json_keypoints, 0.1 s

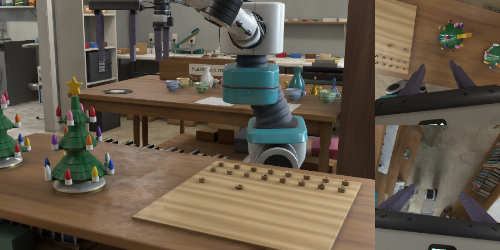R 404 -176 1031, 0 0 -100, 0 -100 0, 128. L 367 522 1094, 0 0 -100, 100 8 0, 70. Base. Camera -23 1732 1203, 16 -96 -23, -99 -17 0
{"right": {"points": [403.6, -176.2, 1151.5, 403.7, -102.1, 1031.6, 403.5, -250.1, 1031.4]}, "left": {"points": [367.1, 522.5, 1213.5, 412.4, 525.9, 1093.6, 322.5, 518.4, 1093.4]}, "base": [0.0, 0.0, 0.000]}

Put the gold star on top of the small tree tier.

{"done": true}
